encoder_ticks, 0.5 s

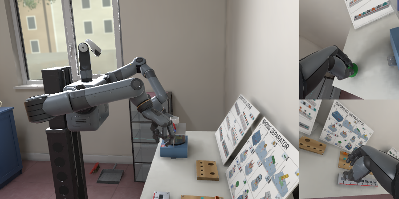R joints 132 127 -123 120 -107 71 -134, 462 -412 212, 0 0 -100, 89 -46 0, 30, tips 17 24 123, 26 69 124, 6 70 124, -13 40 67. L joints 106 63 -117 116 -120 66 -66, 508 175 37, 0 1 -100, -87 -48 -1, 4, tips 17 -35 123, 24 -54 125, 6 -56 125, -13 -41 58. Torso joints 580. Base. Camera 479 -1294 573, -7 97 -22, 100 6 -5
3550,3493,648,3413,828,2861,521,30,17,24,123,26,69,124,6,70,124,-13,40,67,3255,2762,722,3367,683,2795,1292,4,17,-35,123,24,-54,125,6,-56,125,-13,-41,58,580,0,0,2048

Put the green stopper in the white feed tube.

3549,3493,645,3413,827,2858,522,30,17,24,123,26,69,124,6,71,124,-13,40,66,3375,2793,788,3369,846,2879,1196,0,19,-49,118,23,-46,122,6,-49,121,-13,-41,58,581,0,0,2048
